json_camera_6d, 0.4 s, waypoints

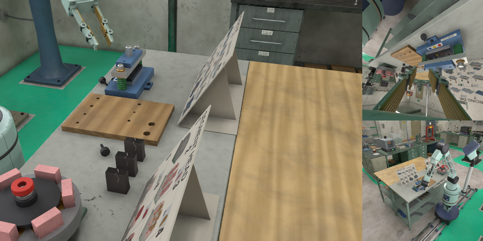R -288 -289 1303, 46 84 -28, 83 -30 47, 44. Base. Camera 1515, 2 -83 -56
{"arm": {"position": [-0.288, -0.289, 1.303], "rotation": [-0.313, 0.449, 0.837, 0.830, -0.300, 0.471], "gripper": 0.044}, "base": [0.000, 0.000, 0.000]}

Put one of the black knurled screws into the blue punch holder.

{"arm": {"position": [-0.312, -0.255, 1.332], "rotation": [-0.242, 0.668, 0.703, 0.700, -0.381, 0.604], "gripper": 0.044}, "base": [0.000, 0.000, 0.000]}
